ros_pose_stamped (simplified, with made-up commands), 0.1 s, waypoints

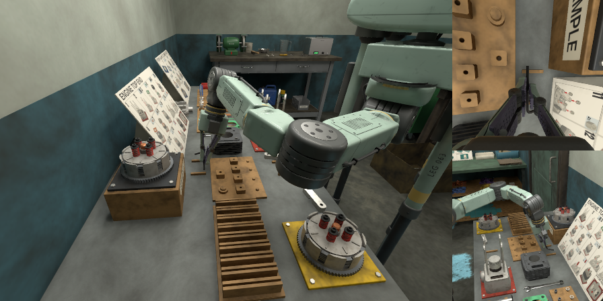R 551 -377 49, 28 -4 -96, 80 -55 25, 5. Base. Camera 903 116 431, -58 -64 -51, -75 67 1
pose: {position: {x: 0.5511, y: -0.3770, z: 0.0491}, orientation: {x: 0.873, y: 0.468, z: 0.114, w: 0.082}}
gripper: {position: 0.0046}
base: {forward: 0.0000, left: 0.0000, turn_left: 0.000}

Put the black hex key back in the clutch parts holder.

pose: {position: {x: 0.5559, y: -0.3780, z: 0.0327}, orientation: {x: 0.871, y: 0.472, z: 0.110, w: 0.080}}
gripper: {position: 0.0000}
base: {forward: 0.0001, left: 0.0002, turn_left: 0.000}
